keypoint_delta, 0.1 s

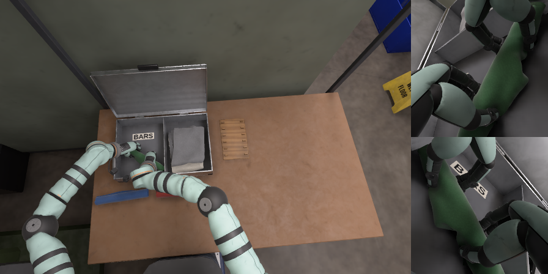R -227 1016 254, 0 100 1, 5 -1 100, 15, tips 18 23 105, 18 54 106, 3 48 105. L -311 1016 298, 0 100 1, -78 1 -63, 16, tips 18 -24 105, 18 -56 106, 3 -50 105. Base. Camera 1891, 0 94 35, 100 0 0

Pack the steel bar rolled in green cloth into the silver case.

R502503494502499514499500484t496512497i500490497m500498499 L500502491512500509488501491t497479493i499516495m501505498 B500500500
